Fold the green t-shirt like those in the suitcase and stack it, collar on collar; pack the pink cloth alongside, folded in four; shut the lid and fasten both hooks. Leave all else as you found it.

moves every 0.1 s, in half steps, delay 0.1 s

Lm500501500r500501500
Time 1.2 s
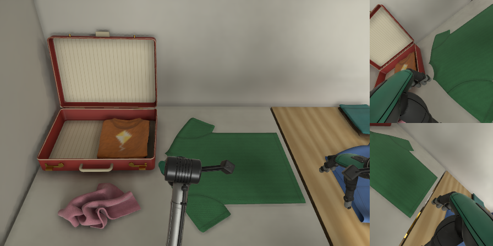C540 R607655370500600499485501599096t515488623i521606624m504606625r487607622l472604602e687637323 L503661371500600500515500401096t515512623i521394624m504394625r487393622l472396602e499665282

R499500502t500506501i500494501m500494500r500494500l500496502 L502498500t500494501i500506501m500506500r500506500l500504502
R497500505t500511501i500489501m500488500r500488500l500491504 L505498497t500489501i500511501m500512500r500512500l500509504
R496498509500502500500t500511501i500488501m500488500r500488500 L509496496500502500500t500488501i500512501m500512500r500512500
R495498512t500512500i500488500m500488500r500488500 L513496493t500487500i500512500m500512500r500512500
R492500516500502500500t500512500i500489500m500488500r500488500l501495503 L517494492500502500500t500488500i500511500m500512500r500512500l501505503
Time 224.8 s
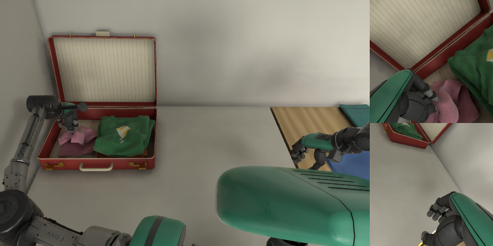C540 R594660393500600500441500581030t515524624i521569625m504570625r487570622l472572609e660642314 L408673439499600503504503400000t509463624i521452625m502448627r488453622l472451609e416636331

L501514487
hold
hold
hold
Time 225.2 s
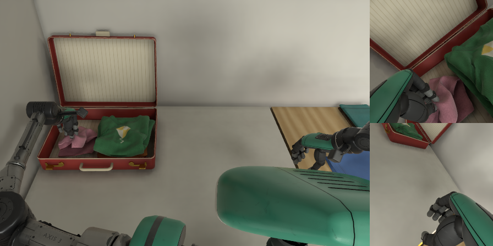C540 R594660393500600500441500581030t515524624i521569625m504570625r487570622l472572609e660642314 L408676437500600503504503400000t509463624i521452625m502448627r488453622l472451609e415633327

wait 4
L501490506
L500480510502500501500
L498470517506500501500
L497462523506500501500
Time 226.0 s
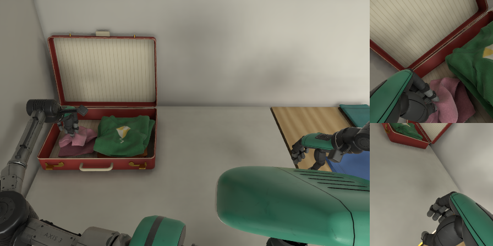C540 R594660393500600500441500581030t515524624i521569625m504570625r487570622l472572609e660642314 L408674438500600504504504400000t509463624i521452625m502448627r488453622l472451609e416634328

L497452530508500500500
L497446532510500500500
L496442534511500502500
L496442534511500502500
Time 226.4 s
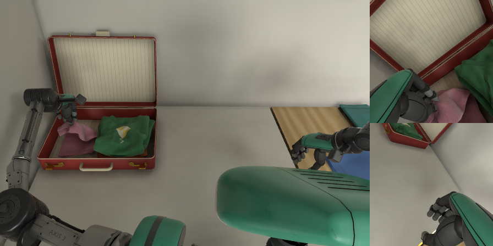C540 R594660393500600500441500581030t515524624i521569625m504570625r487570622l472572609e660642314 L407664444500599510504510401000t509463624i521452625m502448628r488453622l472451609e418639334

L496444534513500501500e519504537
L496442534515500501500
L496440534515498501500
L496440534516500500500
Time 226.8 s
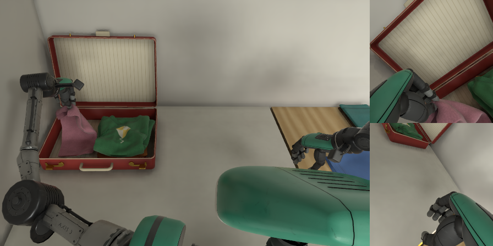C540 R594661393500600500441500581030t515524624i521569625m504570625r487570622l472572609e660642314 L406652452500598519503519402000t509463624i521452625m502448628r488453622l472451609e422640343

L496442534517500502500
L496444534517500502500
L495452532515498501500
L495462530513498501500
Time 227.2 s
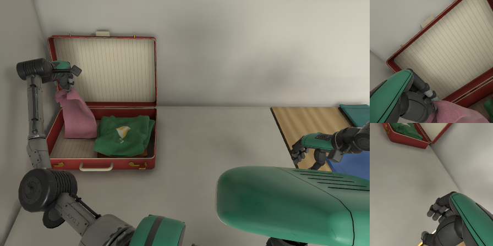C540 R594660393500600500441500581030t515524624i521569625m504570625r487570622l472572609e660642314 L405639460499595530503530405000t509463624i521452625m502448628r488453622l472451609e428638351

L496472528513500501500
L498480525511500502500
L498486519508500500500
L498488517
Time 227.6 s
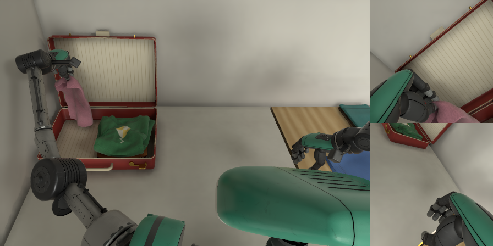C540 R594660393500600500441500581030t515524624i521569625m504570625r487570622l472572609e660642314 L405633467499593538503538407000t509463624i521451625m502448628r488453622l472451609e432635357

L499494513504500501500
L500496508
hold
hold
